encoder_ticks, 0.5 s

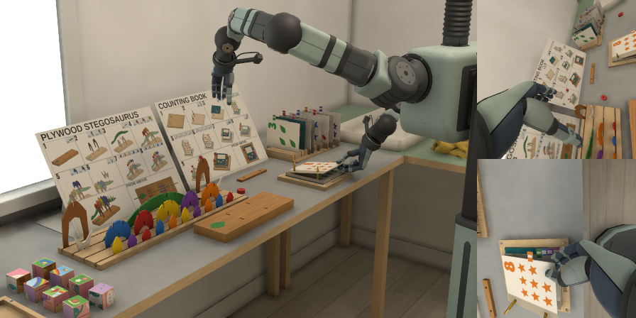R joints 67 41 83 109 36 39 83, 496 -71 54, 67 66 -34, -8 -39 -92, 4, tips 13 32 104, 21 49 105, 5 48 105, -8 36 47. L joints 148 61 36 92 49 -22 -79, 530 372 325, 0 1 -100, -91 41 1, 81, tips 13 10 103, 18 -89 104, 3 -89 105, -11 -90 102. Torso joints 749. Base. Camera -914 1408 694, 76 -57 -30, -60 -80 0
2806,2516,2988,3293,2463,2496,2995,4,13,32,104,21,49,105,5,48,105,-8,36,47,3730,2739,2462,3098,2611,1797,1153,81,13,10,103,18,-89,104,3,-89,105,-11,-90,102,749,0,0,2048

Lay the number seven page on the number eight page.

2839,2526,3013,3271,2621,2405,3103,4,12,31,103,20,49,105,5,48,105,-8,36,47,3731,2740,2461,3099,2611,1798,1153,81,13,10,103,18,-89,104,3,-89,105,-11,-90,102,749,0,0,2048
